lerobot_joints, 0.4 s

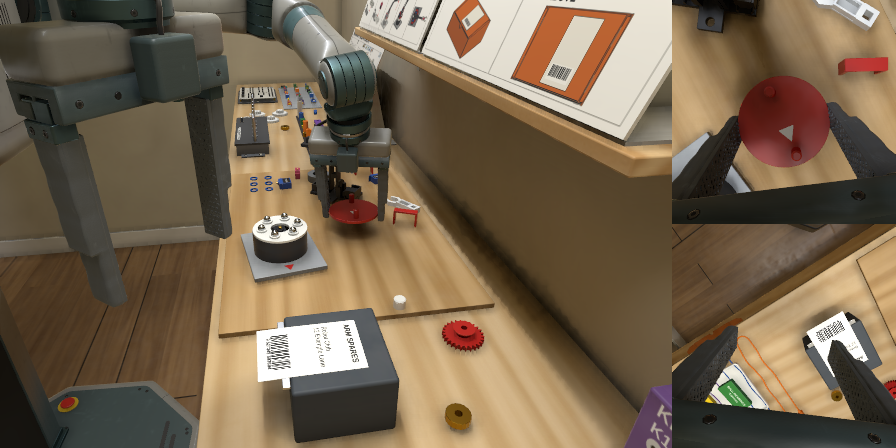R joints 98 73 -80 131 -77 101 -84, 423 -371 245, 0 0 -100, 59 80 0, 97. L joints 88 13 -102 88 79 -91 -28, 631 58 55, 9 27 -96, 96 -27 1, 90. Torso joints 690. Camera 522 -689 433, 9 88 -47, 99 -10 0
{"right_j1.pos": 98.1, "right_j2.pos": 72.7, "right_j3.pos": -80.4, "right_j4.pos": 131.2, "right_j5.pos": -76.9, "right_j6.pos": 101.1, "right_j7.pos": -83.6, "right_grip.pos": 76, "left_j1.pos": 87.6, "left_j2.pos": 12.6, "left_j3.pos": -102.0, "left_j4.pos": 88.4, "left_j5.pos": 79.2, "left_j6.pos": -91.1, "left_j7.pos": -28.2, "left_grip.pos": 70, "t1.pos": 690.2}

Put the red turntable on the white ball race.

{"right_j1.pos": 98.1, "right_j2.pos": 72.6, "right_j3.pos": -80.4, "right_j4.pos": 131.1, "right_j5.pos": -76.8, "right_j6.pos": 101.2, "right_j7.pos": -83.6, "right_grip.pos": 76, "left_j1.pos": 89.8, "left_j2.pos": 10.0, "left_j3.pos": -98.1, "left_j4.pos": 100.0, "left_j5.pos": 85.7, "left_j6.pos": -97.9, "left_j7.pos": -7.8, "left_grip.pos": 62, "t1.pos": 689.8}
